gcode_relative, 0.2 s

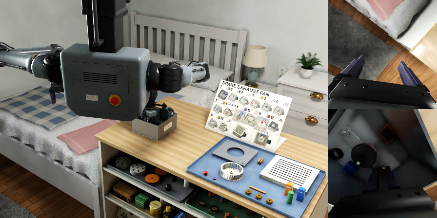R 410 -64 38, -4 3 -100, -79 -62 1, 22. L 331 401 181, 1 0 -100, 0 -100 0, 94. Base. Camera -1273 -488 1004, 88 18 -44, 20 -98 2

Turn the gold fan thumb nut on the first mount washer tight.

T1 G91 G1 X0.0 Y0.0 Z0.0 A-0.7 B0.2 C-22.5 S0.3
